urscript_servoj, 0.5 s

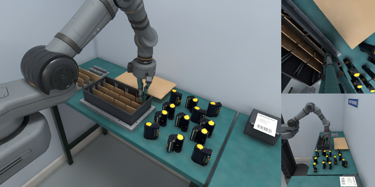R joints 19 -15 49 99 -8 37 -104, 600 -77 66, 0 1 -100, 100 -1 0, 7. Torso joints 799. Base. Camera -11 -466 613, 68 45 -58, 57 -82 4
servoj([0.3298, -0.2542, 0.8467, 1.7347, -0.1459, 0.6500, -1.8174])
rq_move(241)
set_torso([0.799])
set_base([0.000, 0.000, 0.0000])

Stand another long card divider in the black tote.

servoj([0.3298, -0.2547, 0.8470, 1.7386, -0.1451, 0.6435, -1.8154])
rq_move(210)
